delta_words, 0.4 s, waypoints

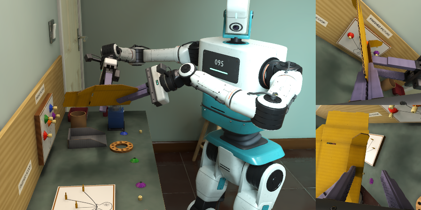R -185 432 1253, 1 58 -82, -26 79 56, 60. L -122 399 1212, -90 40 18, -20 -73 65, 1. Base. Camera 657, 1 33 94, 100 -2 0

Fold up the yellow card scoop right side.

R left 14 up 2 away 35 tipaway 1 open 1 L up 5 away 8 tipaway 1 cw 2 tipleft 1 close 1 B500500500
